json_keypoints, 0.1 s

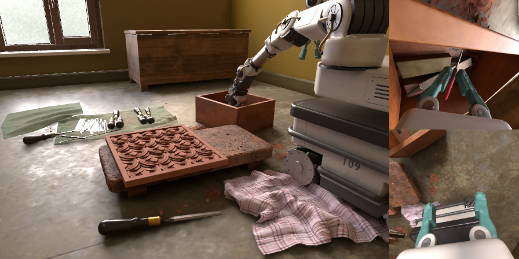R 417 -108 347, 0 0 -100, 0 -100 0, 72. L 669 68 104, 47 -1 -88, 87 17 46, 8. Camera -360 810 457, 83 -44 -35, -47 -88 -1
{"right": {"points": [416.9, -108.2, 466.8, 416.8, -62.2, 346.8, 416.8, -154.2, 346.8]}, "left": {"points": [612.7, 68.2, 210.1, 681.0, 69.9, 110.4, 656.9, 65.3, 97.7]}}

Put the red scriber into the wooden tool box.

{"right": {"points": [416.8, -108.0, 466.7, 416.8, -62.0, 346.7, 416.8, -154.0, 346.7]}, "left": {"points": [611.7, 67.5, 183.0, 679.3, 70.2, 83.0, 656.8, 66.0, 71.0]}}
